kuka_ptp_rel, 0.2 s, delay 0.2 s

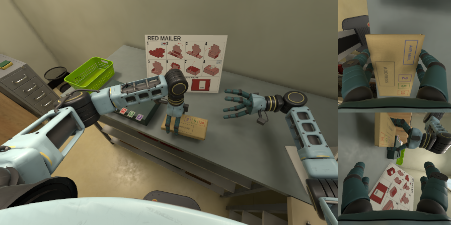R joints 31 34 -19 72 112 -87 -89, 519 -163 949, 0 96 -27, -8 27 96, 112, tips 19 -69 130, 19 69 130, -19 69 129, -19 -69 130. L joints 62 23 -74 93 68 -95 -123, 447 40 873, -6 -5 -100, 99 -15 -5, 96, tips 18 56 132, 19 -56 132, -19 -56 133, -19 56 132. Torso joints 704. Base. Head 10 54. Camera 126 12 1394, 57 11 -81, 18 -98 0

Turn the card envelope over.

L: PTP_REL {A1 -1.40, A2 -0.34, A3 -1.02, A4 -1.73, A5 -1.36, A6 2.11, A7 -0.77}
L: GRIP(80.6)
